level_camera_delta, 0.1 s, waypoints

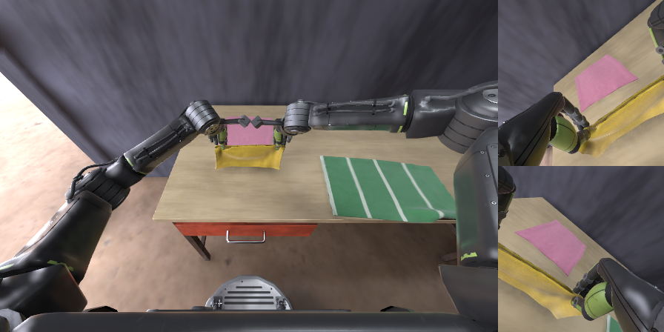R 106 417 478, 0 100 8, -1 -8 100, 2, tips 16 29 124, 21 46 124, 4 46 125, -12 46 122, -28 49 109. L -97 417 478, 0 100 7, 0 7 -100, 0, tips 16 -31 123, 22 -47 124, 8 -46 125, -12 -47 122, -28 -49 110. Base. Head 0 49. Camera 1362, 0 75 66, 100 0 0

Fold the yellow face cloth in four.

R500501501499500499498t503532487i498483491m501492495r500500500l500501500 L498500501499500500499t502469486i497517490m497509495r500500500l500500500 B500501500 E500499
